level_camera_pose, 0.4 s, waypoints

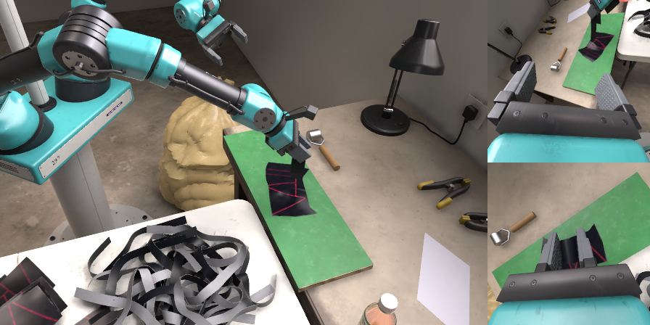R 166 681 780, 70 71 -8, -10 0 -99, 26. L -26 576 1123, 69 29 -66, -71 43 -56, 94. Camera 858, 1 68 73, 100 -2 0
R542670445570571492490500401026 L494644531569529434429543444094

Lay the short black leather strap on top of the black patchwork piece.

R537682447569573501501500400029
